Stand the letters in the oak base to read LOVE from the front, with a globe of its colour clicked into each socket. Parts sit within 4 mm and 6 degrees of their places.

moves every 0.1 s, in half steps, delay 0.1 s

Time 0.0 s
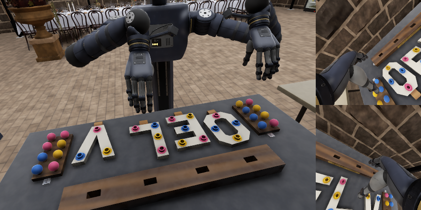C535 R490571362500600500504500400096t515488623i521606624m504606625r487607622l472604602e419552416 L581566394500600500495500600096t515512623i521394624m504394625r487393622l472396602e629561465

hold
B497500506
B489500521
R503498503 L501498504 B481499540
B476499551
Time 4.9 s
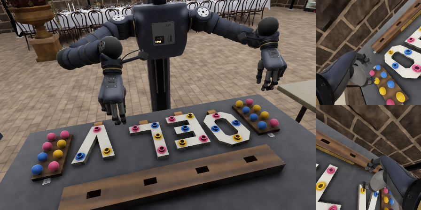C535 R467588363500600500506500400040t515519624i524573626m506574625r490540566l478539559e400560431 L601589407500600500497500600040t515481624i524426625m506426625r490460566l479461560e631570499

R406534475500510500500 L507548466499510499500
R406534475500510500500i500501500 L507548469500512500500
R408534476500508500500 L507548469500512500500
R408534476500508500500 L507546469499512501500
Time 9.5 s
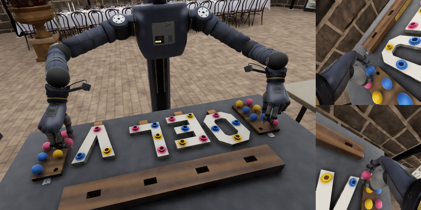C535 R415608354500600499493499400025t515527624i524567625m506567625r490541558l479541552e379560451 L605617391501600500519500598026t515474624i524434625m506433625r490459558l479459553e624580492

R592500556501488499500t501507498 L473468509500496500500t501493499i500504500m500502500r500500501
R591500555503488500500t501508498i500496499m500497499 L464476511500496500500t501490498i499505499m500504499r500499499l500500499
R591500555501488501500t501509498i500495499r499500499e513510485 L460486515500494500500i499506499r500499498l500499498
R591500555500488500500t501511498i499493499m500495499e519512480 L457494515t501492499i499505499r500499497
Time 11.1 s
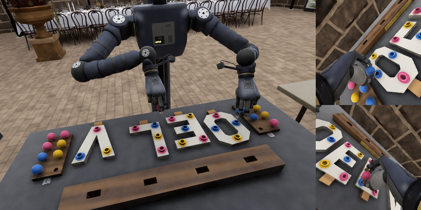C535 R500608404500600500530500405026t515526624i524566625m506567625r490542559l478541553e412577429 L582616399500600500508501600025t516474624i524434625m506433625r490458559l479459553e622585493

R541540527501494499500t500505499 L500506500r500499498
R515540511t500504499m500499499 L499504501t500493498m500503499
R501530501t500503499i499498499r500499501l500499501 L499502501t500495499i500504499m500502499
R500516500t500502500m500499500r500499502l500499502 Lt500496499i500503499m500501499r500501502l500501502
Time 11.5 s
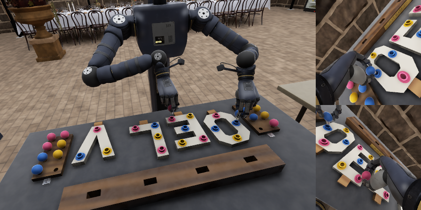C535 R510616410500600500534500406025t516526624i524567626m506567625r490542559l478541553e421582429 L582618400500600500508500600025t516474624i524434625m506433625r490457556l478458551e622585493

R500508500 Lt500497500i500502500r500501503
Rt500507498i499496499m500497499 Lm500501500r500502503l501501503
Rt501509498r500501498l501501499 L500500500t501495499r500501502
Rt501507498m500498499l501501498 Lt501496499
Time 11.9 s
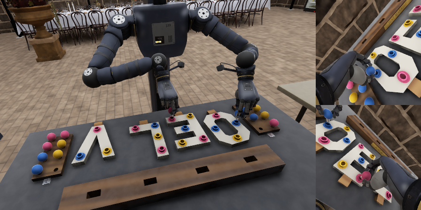C535 R510619410500600500534500406026t515526624i524566625m506567625r490541561l478540555e421584429 L582618400500600500508500600026t515475625i524434626m506433625r490458559l478459553e622585494

Rm500497499 Lt501497499r500500501l500500501
Rt500508498i500495499r500500498l500501498 Lr500500502l500500502
R500504500t500509498m500496499r500501498 L500506500t500498500l500501502
R500512500500500503500t500510498i499494499r500501498l500501498 L497514500501498499500t500498500i499502500m500501500r500501502
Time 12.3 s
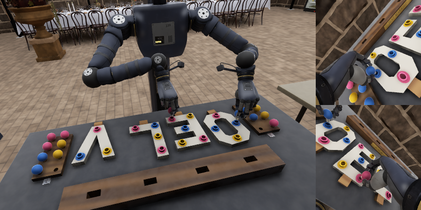C535 R509618410500600500534500406025t516527624i524567625m506567625r490542559l479541553e421584429 L582618400500600500508500600026t516474624i524434626m506433625r490459561l479460555e622585494

R500516500t501510498r500501498 L497520500r500501502l500501501
R500516500t501509498i499495499 L500518500l500500501
R500514500t501507499i499496499m500497499 L500514500t500498499i500501499
R499512501t501505499i499497499m500498499 L500510500l501500501
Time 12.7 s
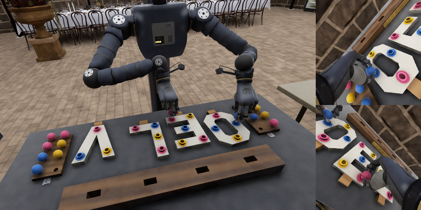C535 R509622410499600500534500406025t515527624i524566626m506567625r490543556l478542551e421585430 L581622400500600500507500600027t516475625i524434626m506433626r490460563l478461557e621587494

R499508501t500504499r500499502l500499502 L500508500r500500501
Rt500503499i500498499m500499500r500499503 Lt500497500
R500500500r500499504l501498503 Lt500493499i500503499m500502499r500500499
Rt500506499i500497499m500498500l501499502 Lt500490498i499505499m500504498r500500497l500500498
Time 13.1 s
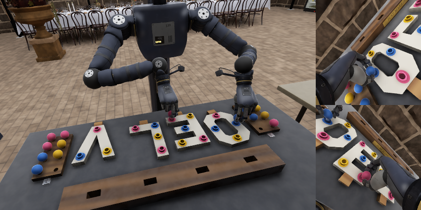C535 R509623410499600500534500406026t515526624i524567625m506567625r490542558l478541552e421585431 L581624399500600500507500600027t516475624i524434625m506433626r490460564l479461558e621587494

Rt501509498i499495499m500496499r499500500l501500500 Lt500491498
R500504500t502521494i498489497m500490496r500500499 L500502500t502482495i499509498m499508497r500500497l500500498
R500510500499500499500t504536485i497481494m500483492 L500508500500502500500t504468488i498516495m499515494l500499498
R499516501t506545476i497476490m499478489r500500498 L500516500t506457478i497523491m499521490r499499498l500499498
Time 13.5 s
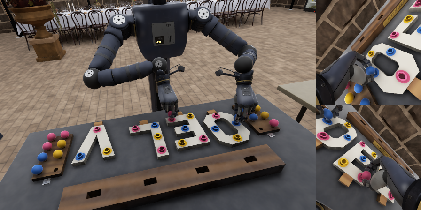C535 R509624410499600500534500406024t515527624i524566625m506566625r490542559l479541553e420586431 L581624399500600500507500600024t515473624i524435625m506433625r491460561l479461556e621587494

R499524501i497477491m499479490r500501498l500501499e493502504 L501526501t505458479i497522492r499499497l501499498
R499534499t506543478i496477491r500501498l500501498 L500534500t505459480m499520491l500499498
R499540496t506541479i495479492m502480491r500501498 L500542500t505461482i495521492m499519492r500499498l500499498
R499542496t505538482i496480493m502481492 L500546500t504464484i495518493m500517493r500499498
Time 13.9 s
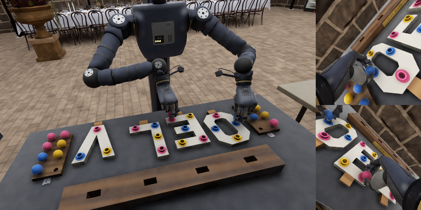C535 R510624411501600498534498406021t515530623i525565625m503566624r490543558l478541552e420585431 L581624400500600498508502600021t515471624i526436625m506434624r490459558l479459553e620588495

R499542496506500503500t505536484i497481494m501482493 Lt504468487i496517494m501515494l500499498
Rt504535485m500482493 Lt504470489i497516495m501514495r500499499
Rt504534486i497482494m500483494 Lt504471489
Rt504533486m501484494 Li497515495m500513495r500499499
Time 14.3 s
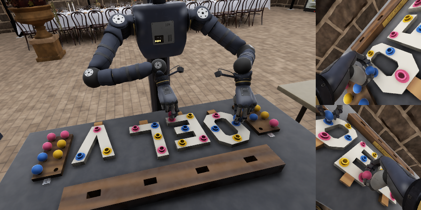C535 R510625411501600498534497406021t515530623i524566625m504566624r490543556l478542551e420586431 L581625400501600497508503600022t515472624i524435625m505434624r490458556l478458551e620588495

R499532496t503528489i498485495m501486495 L503532497t503477492i498512496m500510496
R499514496t503524491i498487496m501488496 L503514497t502480494i498511497m500509497
R499500496t502522493i498488497m501489497 L501500499t502481495i498510497m501508498
R497492497t502520494i498489497m501490497 L501490499
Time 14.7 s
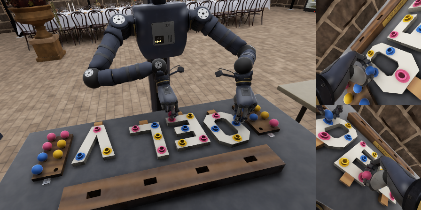C535 R510624411501600499534499406022t515529623i524565625m505566624r490543556l478542551e420586431 L581625400500600499508501600022t515472623i525435625m505434624r490457556l478458551e620588495

R499488499t502520494i498490497m501491497 L500486500t502481495
R500486500t501518495i498491498m501492497 L499484501t501488497i498507498m500505498
Rt501516496i498492498 L499490501499500501500t501489497i498506498
Rt501515496 Lt501487497i498507498m500506498
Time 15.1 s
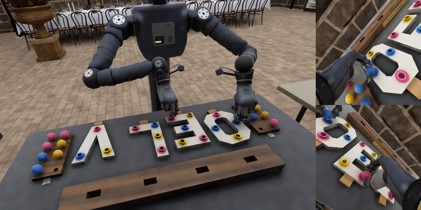C535 R509622410500600500534500406023t515529624i524566626m506567625r490543556l478542551e420585430 L581622400500600500508500600023t515473624i524435625m506434625r490457556l478458551e621587494

R500498500m500493498 Lt501488497
Rt501512497i499494498m500494498 L500498500t501484496i498509498m500508498
Rt501509498i499495499m500495499 Lt502482495i498510498m500509497
Lt502480494i498511497m500510496
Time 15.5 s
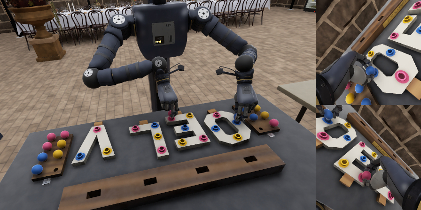C535 R509622410500600500534500406023t515528624i525566626m505567625r490543556l478542551e420585430 L581622400500600500508500600023t515472624i524435626m505434625r490457556l478458551e621587494

R499504501t500505499i499497499m500498499 L500502500t501490497i499506498m500505498
R499514501t500501500i499500500m500500499 L500510500t500501500i500500499m501500500
R500516500t500499500i500502500m500502500 L500512500t500502500i500498500m500498500
R500508500t500498500i500503500m500503500 L499508501t500502500i500497500m500497500
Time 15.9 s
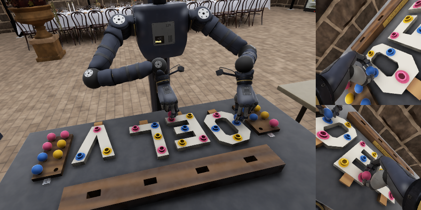C535 R509624410500600500534500406025t515527625i524566626m505567625r490543556l478542551e420585431 L582624399500600500508500600025t515474624i524434625m506433625r490457556l478458551e621587494

R500492500t500497500i500504500m500504501 L499498501t500503500i500496500m500496500
R497466500500502500500t500494500i500507500m500507500r500499502l500499501 L500488500t500506500i500493500m500493500r500501502l500501501
R478448496500508500500i500505500m501505500r500498504l500499504e489474488 L501478499500502500500t500505500m500495500r500503503l501502505
R444448489500516500500m501502500r500499503l500499503e460470498 L501472501r500502506l500501504
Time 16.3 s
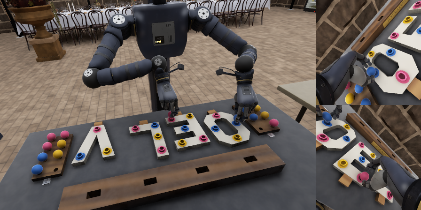C535 R509620410500600500533500406036t515522625i524572626m505573625r490542557l478541552e420585430 L581622399500600500508500600036t515479624i524428625m506427625r490458557l478459551e621587494

R414464481500522500500r500499507l501499506e434472514 L510468505500506500500m501500500r500501504l501502504
R399484479500524500500i499500500r500499505e420476528 L520466507500512500500i499500500l501501504
R393496478500524500500r500499505e413476539 L534470507500514500500r500500502l501501504
R396500479501524501500l500500502e416474545 L545480510500516500500r500500502l500500503
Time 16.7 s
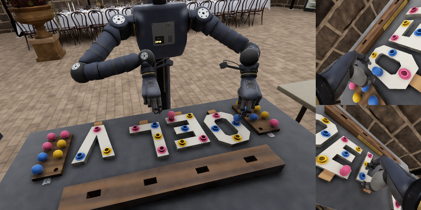C535 R492613407500600499519499402039t515520625i524574626m506574625r490541564l479540557e407578433 L584616400500600500513500599039t515480624i524426626m506426625r490460561l479461556e623584495

R398500477501524501500e419468547 L552490512500516500500r500500502l500500502
R395502477500524500500l500499501 L553498514500516500500r500500502
R395500477500524500500 L552500512500516500500r500500502
R395500477500522500500 L552500512500516500500r500500502
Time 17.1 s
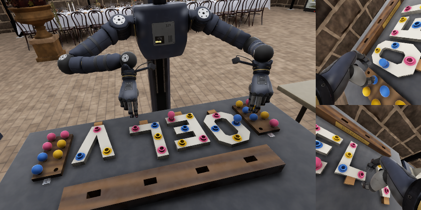C535 R469613402500600500501500400039t515520625i523574626m506574625r490540566l479539559e389572444 L594613402500600500525500597039t515481624i523426626m507426625r490460564l478461559e628579500

R395500477499522501500 L552502512500516500500
R395500477499524501500 L552502512500518500500
R395500477500524500500 L550506513500518500500
R395500477500524500500 L548514513501516499500
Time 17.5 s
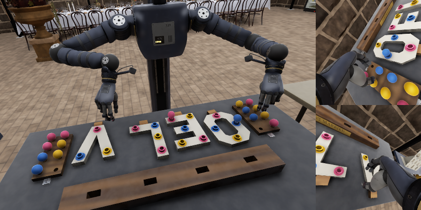C535 R443613397500600500481500402039t515520625i523574626m506574625r490540566l479539560e376562457 L607613405500600500539501592039t515481624i523426626m507426625r490460566l479461559e630575504

R396500479500524500500 L539522510501512499500
R396500479501524501500 L528528507500510500500
R395500477500524500500 L517530504
R395500477499524501500 L510530502
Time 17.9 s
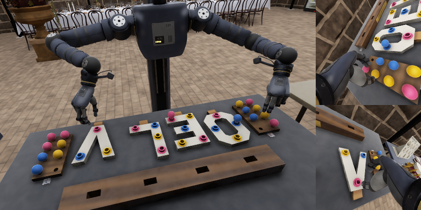C535 R419613392500600500463500407039t515520625i523574626m506574625r490540566l479539560e369552468 L615618407500600500547500588039t515481624i523426626m507426625r490460566l479461559e631575506

R395502477499524501500 L504530502
R398508477500524500500 L501526501
R413522482500520500500 L500522500
R440542488500514500500 L500518500
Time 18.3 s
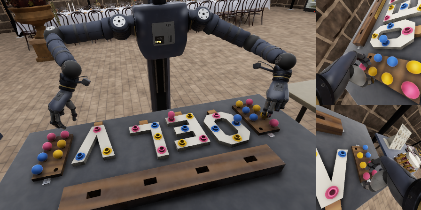C535 R397614387500600500447500415039t515520625i523574626m506574625r490540566l479539560e367546474 L616624408500600500547500588039t515481624i523426626m507426625r490460566l479461559e630577507

R466554493500508500500 L500512500
R486550497 L500508500
R497538500 L500506500
R501522499 L500504500
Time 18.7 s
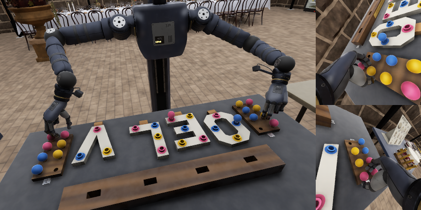C535 R390625386500600500443500418039t515520625i523574626m506574625r490540566l479539560e367548473 L616627407500600500547500588039t515481624i523426626m507426625r490460566l479461559e630578507

R501510501
R500504500
hold
R500500500
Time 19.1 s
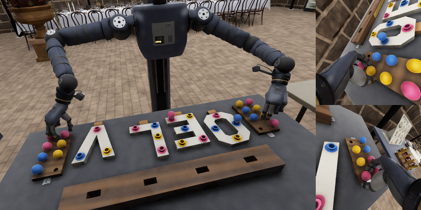C535 R390627386500600500443500418039t515520625i523574626m506574625r490540566l479539560e367549472 L616627407500600500547500588039t515481624i523426626m507426625r490460566l479461559e629578506

L500500500
Rt500506500i500494500m500495500 Lt500495500i500505500m500505500
R499504501 L499502501500502500500
Ri500494500m500495500 Li500506500m500505500
Rt500505499i500497499m500497499 Lt500496500m500503500
Rt501513497i499493498m500494498r500500498l500501498 Lt501491499i500505499m500504499r500500499l500500499
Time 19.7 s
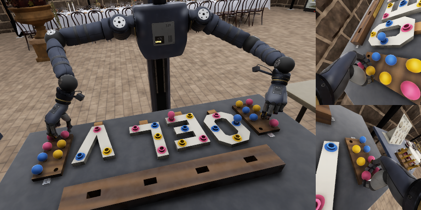C535 R390628386500600500443500418029t515525625i523568626m506569625r490540566l479539560e367549472 L616628408500600500548500588030t515476624i523431626m507431625r490460566l479461559e629579506

Rt501514496i499493498m500494498r500500497l501500497 Lt502480494i499510497m499510496r500500497l501500497
R500488500l501501497 L500494500t503474491i498514496m499513495
R500470500t501511497r500500497l501501497 L500484500t502480494i499511497m499509497r500500497
R503446500500498500500t501510498r500500497 L501472501t501484495i499510497r500500497l501500497
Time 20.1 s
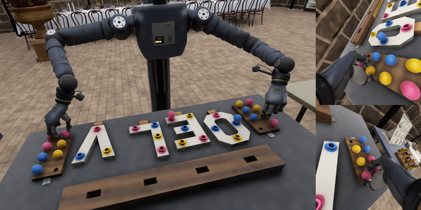C535 R390627386500600500443500418025t515528624i523567625m506568625r490540563l479539557e367549473 L616627408500600500548500588024t515472624i523433625m506434625r490460563l479461557e629578506

R506424500500492500500l500500498 L501466501t501487497i499509498m500507498
R526422495500486500500r500500497l500500498 L500456500500498500500t500490498i499507499m500505499r500500497
R560440488500482500500t501509498i500494499l500500498 L499444499500494500500t500493498i499505499m501504499r500500497l500500498
R584466482500480500500t501508498i500495499m500496499r500501497l500501498 L489442491500492500500t500494499i500504499m500502499
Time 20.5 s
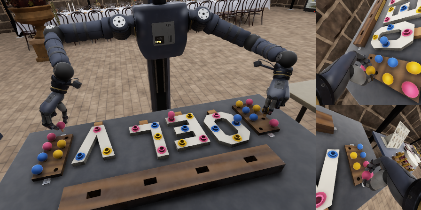C535 R392613385500600500448500415025t515527624i523567625m506567625r491540560l479540554e366544475 L616620408500600500547500588024t515473624i524433625m506434625r490460560l479461554e631576506

R596488480500480500500t501507498i500496499m500497499l500501498 L474450480500490500500t500496499i500503499r499499498l500499499
R601498480500480500500t501506499r499501498e524540446 L462466470500488500500t500496499i500502499m500501499r499498500
R601500480500478500500i499497499m500498499r499501499 L453482464500488500500t500497499m500501500r499498501l500499501
R601498480500478500500r499502500 L449492460500490500500r500499502l500500502e485506457
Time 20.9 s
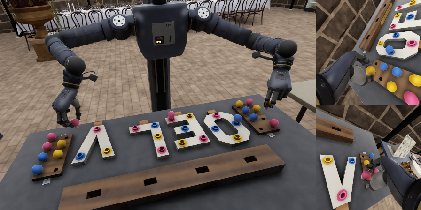C535 R410608382500600500459500409026t515527624i524567625m506567625r491541557l479541552e370552466 L612610405500600500542500591026t515474624i524434625m506434625r490460558l479460553e631574503

R601502480500480500500 L447498459500490500500t501493499i499504500m500502500
R601500480500480500500 L447500459500490500500t501489498i499506499m500504499r500500499l500500499
R600500482500478500500 L448500461500490500500t501488497m500505498r500499498
R600500482500478500500 L449498460500488500500t501490498r500499497l500499498
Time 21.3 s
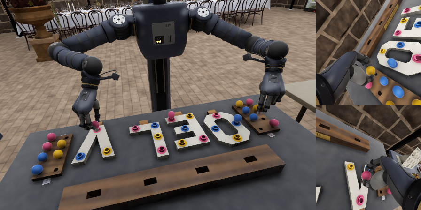C535 R435608377499600500477500403026t515527624i524567625m506568625r490543557l478541552e378561453 L599608395500600500533500594025t515474624i524433626m506434625r490458560l478460554e626576493

R600500482500480500500m500497499 L448500461500488500500t501493499i499505499m500503499l500499498
R601500480499480499500 L447500459497490500500t501495499i499504499r500500499l500499499
R601500480499480499500 L448502461500490500500t501496499i499503499m500501500r500500501l501500501
R601498480500480500500e567514449 L449504462500490500500t501496499r500501503l501501502
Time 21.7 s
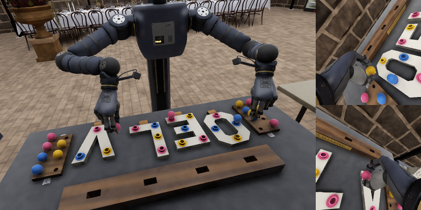C535 R454608373499600500491500400026t515526624i524567625m506567625r490543557l478541552e391568441 L589608387500600500526500597025t515474624i524434626m506434625r490458557l478459552e620579483

R600500482500480500500e569510453 L451510464500490500500t500497499r500501503l501501503
R600500482500478500500e570508458 L460518469500490500500r500501503
R600500482499478499500 L473528479500492500500t500495499
R593510483499480499500 L485532489t501492499i500504499m500502499
